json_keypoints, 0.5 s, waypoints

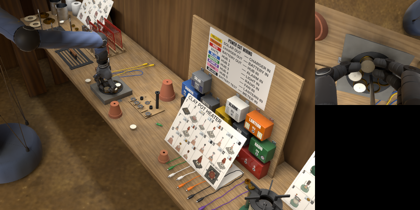R 598 -746 53, 7 2 -100, -23 97 0, 28, tips 0 -27 159, 15 24 160, -15 23 160. Base. Camera -227 -2440 1439, 45 63 -63, 82 -57 1
{"arm": {"points": [589.9, -748.2, 173.1, 603.7, -769.8, 53.5, 592.7, -722.9, 53.4], "thumb": [0.0, -27.0, 158.8], "index": [15.2, 23.8, 160.1], "middle": [-15.2, 23.5, 159.8]}, "base": [0.0, 0.0, 0.000]}

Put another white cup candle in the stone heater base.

{"arm": {"points": [589.2, -748.3, 170.2, 603.8, -772.3, 50.5, 591.5, -720.5, 50.5], "thumb": [0.0, -30.4, 158.6], "index": [15.2, 27.1, 160.1], "middle": [-15.2, 26.8, 159.7]}}
